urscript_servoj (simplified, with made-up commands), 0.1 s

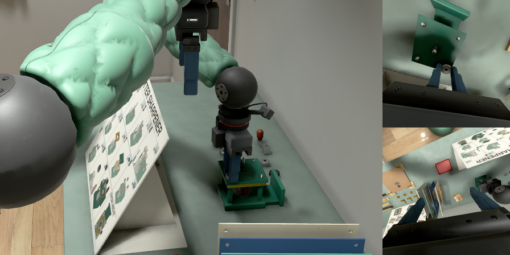R joints 101 37 -85 107 -79 99 -109, 722 -85 443, 0 0 -100, 0 100 0, 110. L joints 88 36 -106 91 87 -73 -113, 842 159 97, 0 1 -100, 20 -98 -1, 24. Torso joints 740. Camera 647 -1041 845, 8 88 -46, 100 -7 2
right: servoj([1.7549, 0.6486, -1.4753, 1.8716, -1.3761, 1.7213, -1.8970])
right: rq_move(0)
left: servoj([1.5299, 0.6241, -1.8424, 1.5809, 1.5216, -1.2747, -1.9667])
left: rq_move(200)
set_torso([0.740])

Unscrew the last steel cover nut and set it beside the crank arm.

right: servoj([1.7536, 0.6488, -1.4762, 1.8725, -1.3776, 1.7200, -1.8967])
left: servoj([1.5237, 0.6256, -1.8372, 1.5804, 1.5159, -1.2763, -1.4762])
left: rq_move(220)
set_torso([0.741])
